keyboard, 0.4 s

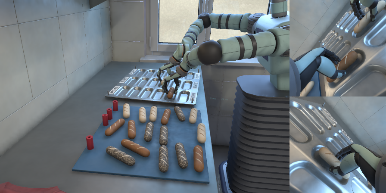R 111 476 1383, 0 100 0, -97 0 26, 27, tips 13 19 104, 18 58 106, 4 59 105. L 131 475 1199, 1 100 0, 97 -1 -24, 26, tips 13 -19 104, 18 -57 105, 3 -57 105. Base. Camera 1270, 0 39 92, 100 1 0

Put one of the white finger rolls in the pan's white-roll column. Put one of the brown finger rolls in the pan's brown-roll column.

R> f10 thumb 0 -3 0 index 0 2 0 middle 0 2 1 L> a1 f10 thumb 0 4 1 index 0 -3 1 middle 0 -2 0
